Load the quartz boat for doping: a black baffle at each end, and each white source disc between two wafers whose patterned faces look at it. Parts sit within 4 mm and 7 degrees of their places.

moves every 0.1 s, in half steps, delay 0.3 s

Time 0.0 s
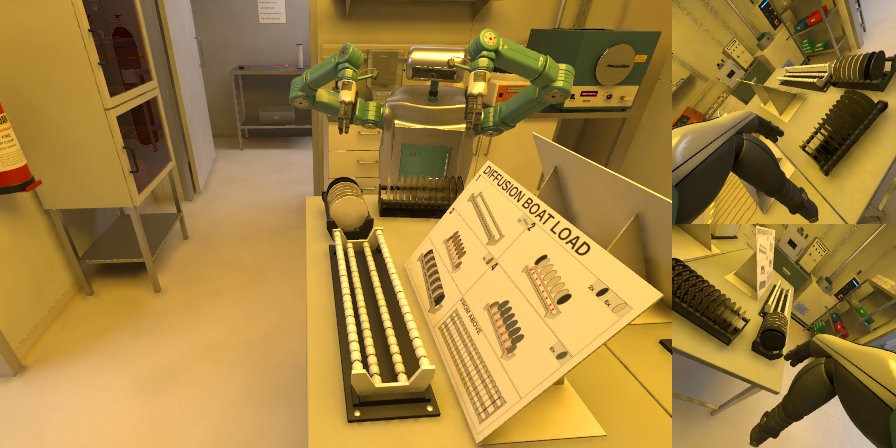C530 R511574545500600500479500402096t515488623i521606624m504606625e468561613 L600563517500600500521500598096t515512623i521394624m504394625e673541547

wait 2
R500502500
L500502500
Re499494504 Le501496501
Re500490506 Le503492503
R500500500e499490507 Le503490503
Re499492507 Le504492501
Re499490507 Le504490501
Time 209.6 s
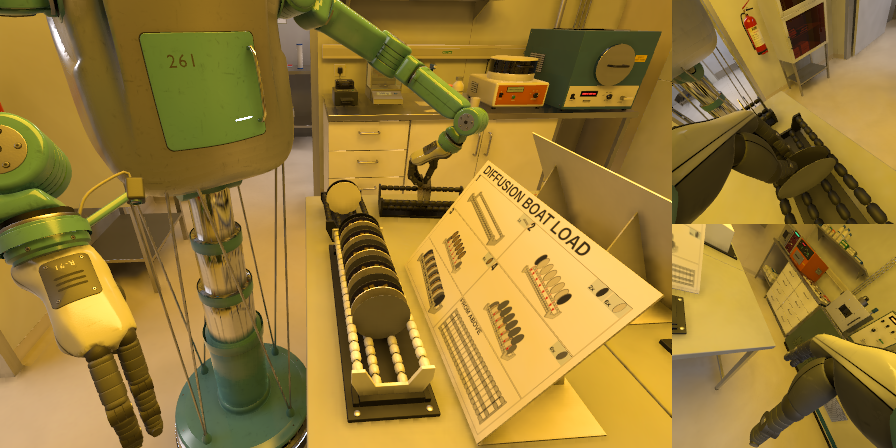C530 R451574304500600500564500423096t515488623i521606624m504606625e370493324 L564599492506595530600495494000t515460624i521448625m504447625e536521504

L499444496500498503500t501492497i500507497e512460525
L494426492500496500500e512446537
L481424471497486500500e509444537
L465438441493474501500
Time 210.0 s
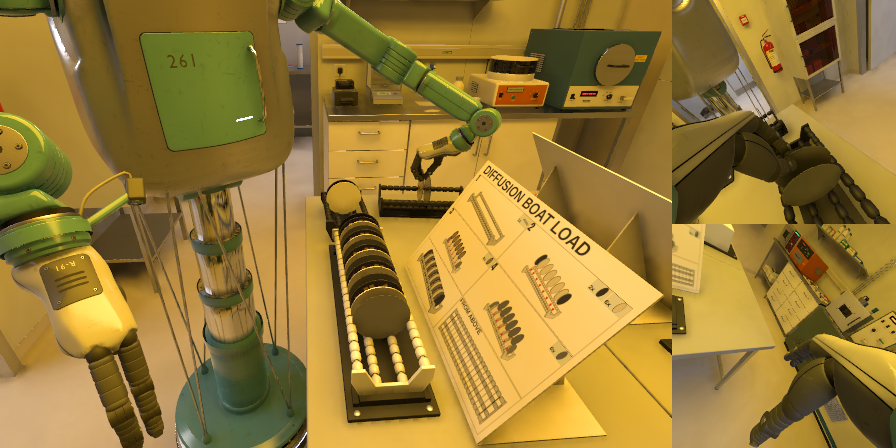C530 R451574304500600500564500423096t515488623i521606624m504606625e370493324 L565593491493595531600508497000t515459624i521448625m504446625e539518503

L455460420490468502500
L452476411490464499500
L452484406490462499500
L452486403487460499500
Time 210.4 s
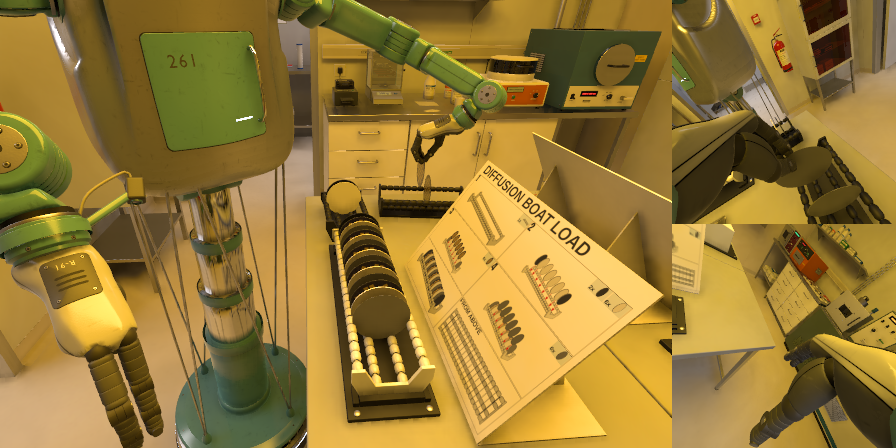C530 R451574304500600500564500423096t515488623i521606624m504606625e370493324 L559578482490596527599508510000t515459624i522448625m504447625e540509509

L452488403487460499500
L454488404489462497500
L455490403490462496500
L458490400489460494500
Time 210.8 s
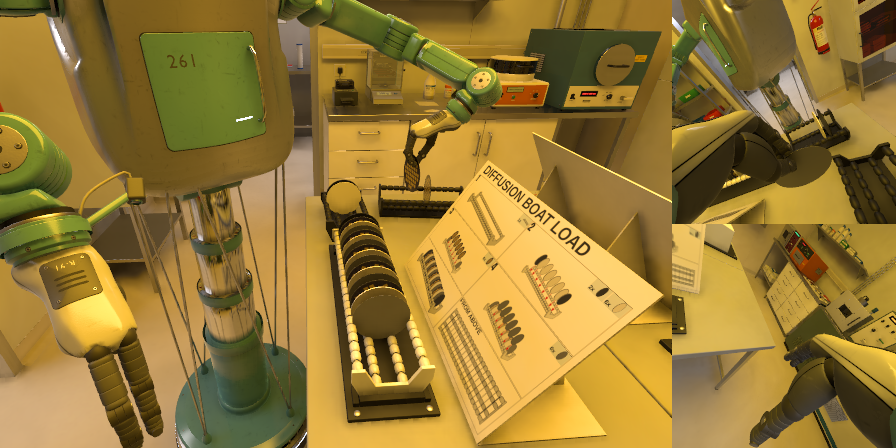C530 R451574304500600500564500423096t515488623i521606624m504606625e370493324 L549575461486598516593508536000t515459624i522448625m504447625e539509511

L459488399489460494500
L459488399489462494500
L462488396490462493500
L464488394491462492500
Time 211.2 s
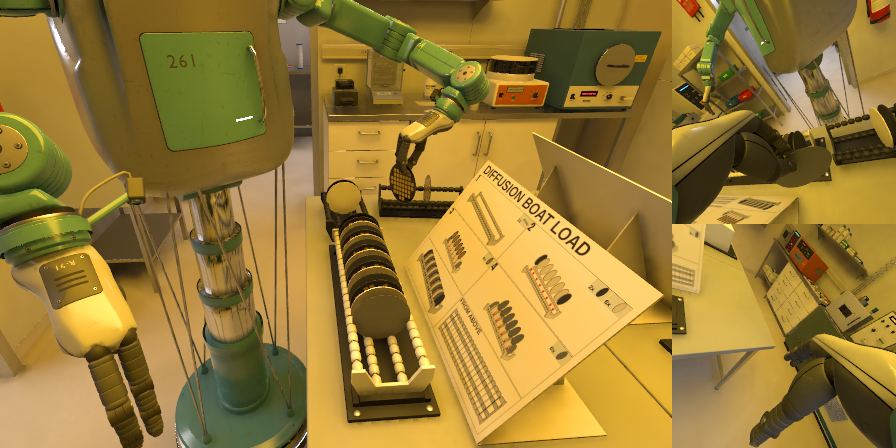C530 R451574304500600500564500423096t515488623i521606624m504606625e370493324 L540572440486599506580507560000t515459624i522448625m504447625e538511510

L466488394491462492500
L466488394491462492500
L466488391491462492500
L468488390493462490500
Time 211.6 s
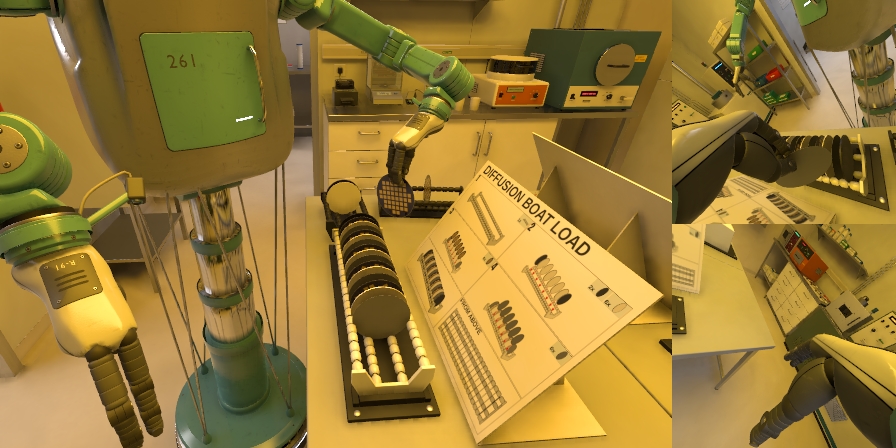C530 R451574304500600500564500423096t515488623i521606624m504606625e370493324 L532570418492600498561507579000t515459624i522448625m504447625e538518504

L471488390493462490500t500492497i499506498m501504498
L475486389494462489500
L476486387494462489500
L478490386494460489500
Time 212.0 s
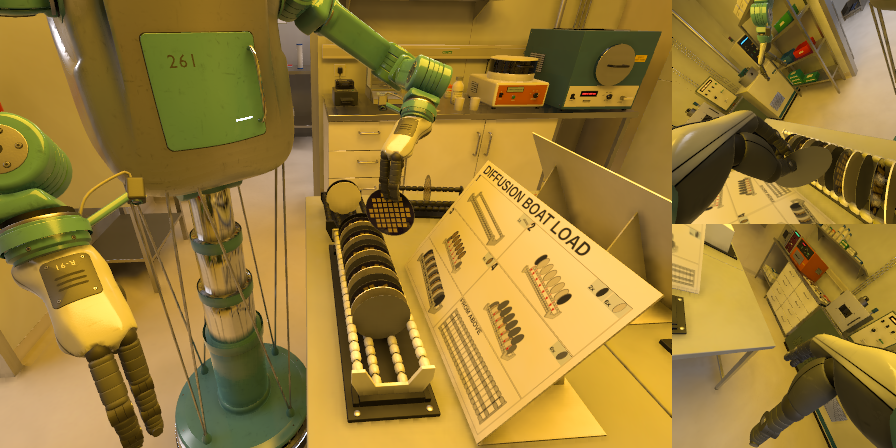C530 R451574304500600500564500423096t515488623i521606624m504606625e370493324 L526568395500600493537507592000t515459624i522448625m504447625e537529488

L479500387496462487500
L480516391497464489500
L486544414497472492500
L492578451497484494500
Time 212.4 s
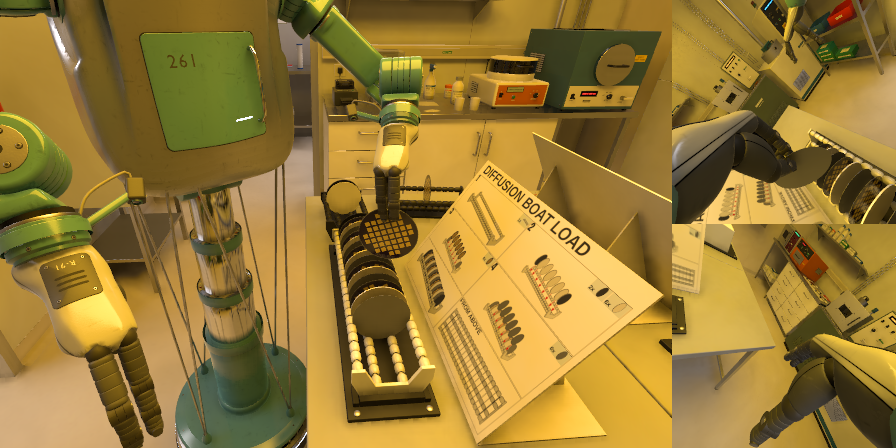C530 R451574304500600500564500423096t515488623i521606624m504606625e370493324 L522566371509599491511507599000t515459624i521448625m505447625e530537465

L497592480499492496500
L497586494
L499564499
L499540499
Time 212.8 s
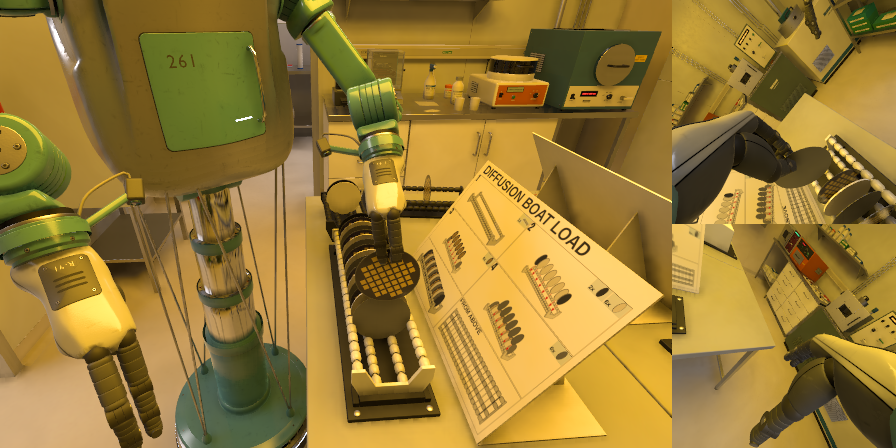C530 R451574304500600500564500423096t515488623i521606624m504606625e370493324 L520578356516599493494508600000t515459624i521448625m505447624e521543454

L500522500
L500510500
hold
L500500500
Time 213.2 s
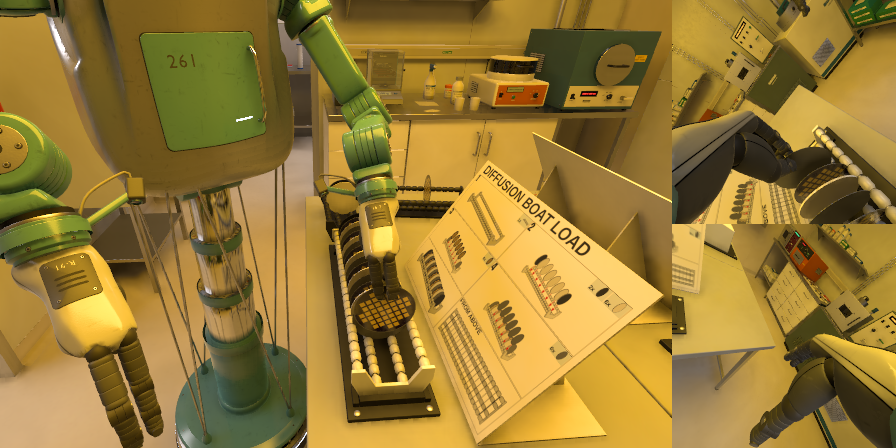C530 R451574304500600500564500423096t515488623i521606624m504606625e370493324 L519590355516598493493508599000t515459624i521448625m505447624e518545455

hold
hold
L501508501500496500500
L501518501500492500500
L500522500500494500500
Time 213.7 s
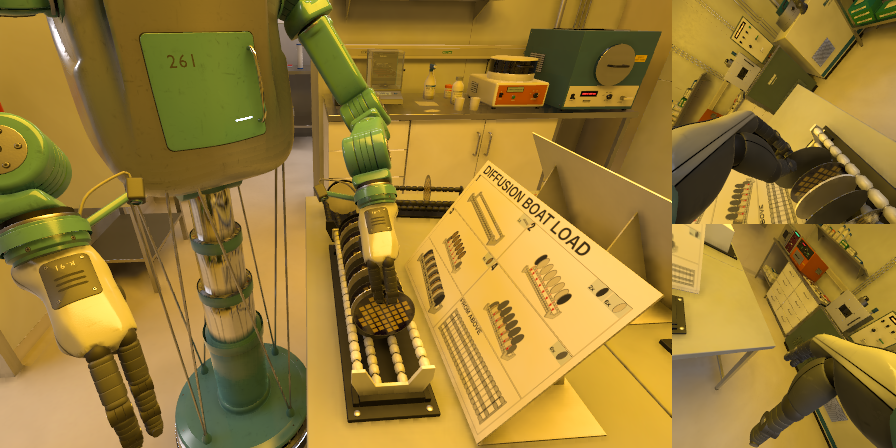C530 R451574304500600500564500423096t515488623i521606624m504606625e370493324 L520591356517598493493508599000t515459624i521448625m505447624e518545455

L500522500501498501500
L501520499511498503500
L501516496523496503500
L500510494528496503500
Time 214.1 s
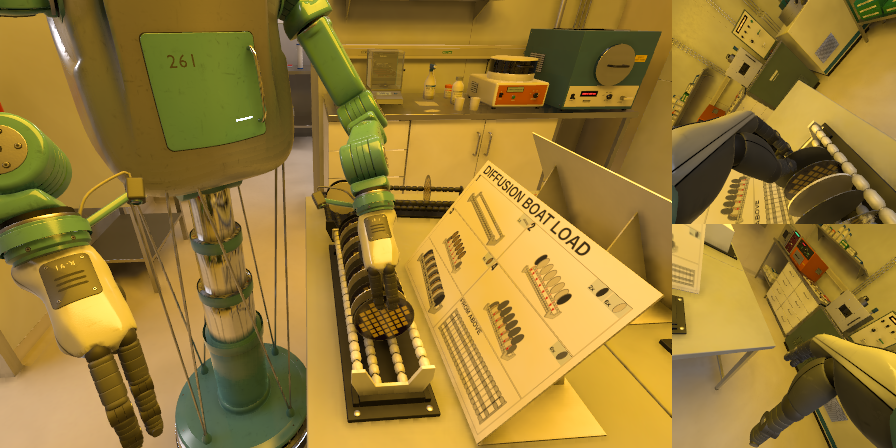C530 R451574304500600500564500423096t515488623i521606624m504606625e370493324 L520595356516598494490508599000t515459624i521448625m505447624e516547455

L500508494528496503500
L500504497518496501500
hold
L500500500500500500500
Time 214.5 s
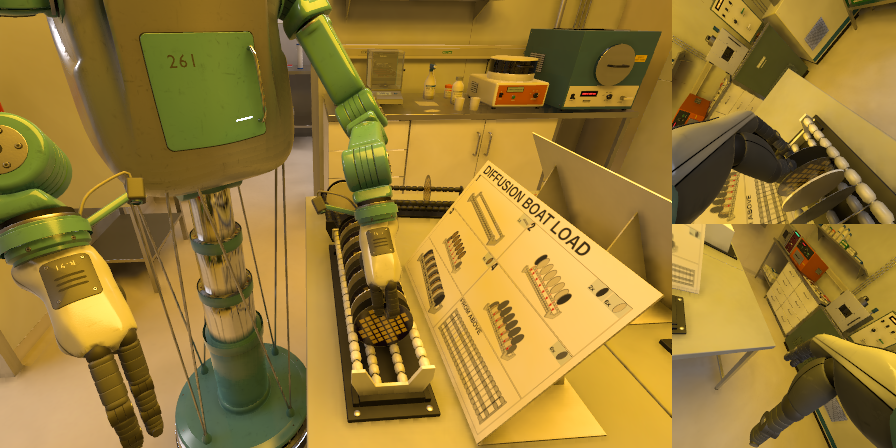C530 R451574304500600500564500423096t515488623i521606624m504606625e370493324 L520598355514598513487489598000t515459624i521448625m505447624e515543445

L500500500
Lt501494498i499505498m500502499
Lt500498500i500502500m500501500
Lt500501500i500499500m500499500
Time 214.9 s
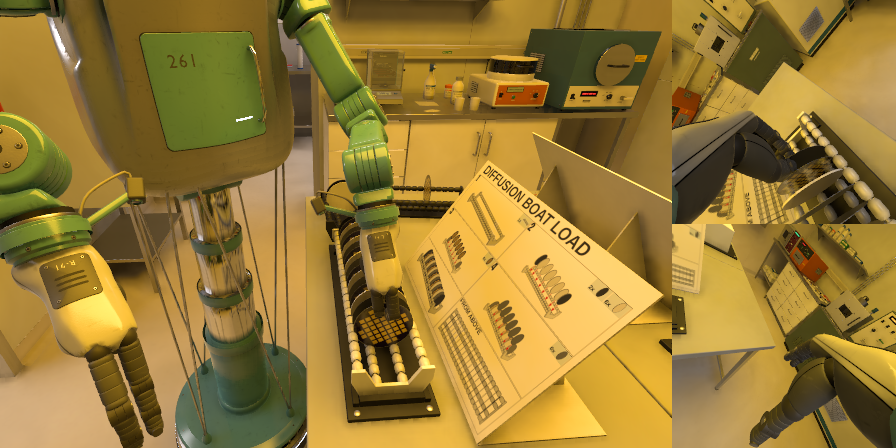C530 R451574304500600500564500423096t515488623i521606624m504606625e370493324 L520598355514598516486486598000t515460624i521448625m505447625e514543444

Lt500501500i500498500m500498500
Lt500501500i500498500m500498500
Lt500502500i500498500m500498500
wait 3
L501500499
L500500497t500502500
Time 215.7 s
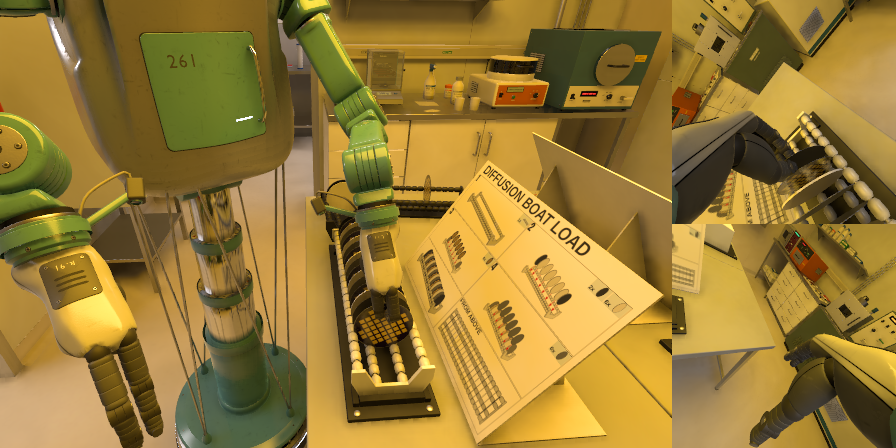C530 R451574304500600500564500423096t515488623i521606624m504606625e370493324 L520598355514598516486486598002t515462624i521445625m505444625e514543444

L500500497
L500498497t500501500
L497490497
L496478499t500499500i500498500m500499500
L494460503t501500500
